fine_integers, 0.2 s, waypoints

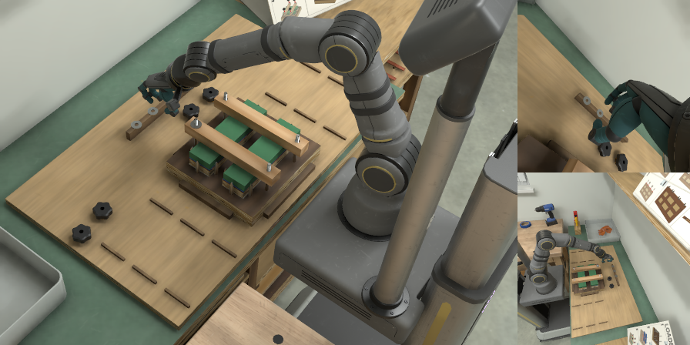R 544 97 128, 0 0 -100, 100 0 0, 21, tips 13 17 91, 14 63 91, 5 37 62. Base. Camera -244 928 1326, 34 -53 -78, -80 -59 6
54412,9686,12778,-22231,-22142,43,2055,1334,1657,9070,1363,6274,9125,509,3671,6164,0,0,0

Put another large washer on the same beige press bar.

59146,10594,8637,-22280,-22188,-56,2098,1322,1639,9067,1361,6281,9120,509,3671,6241,2,1,0
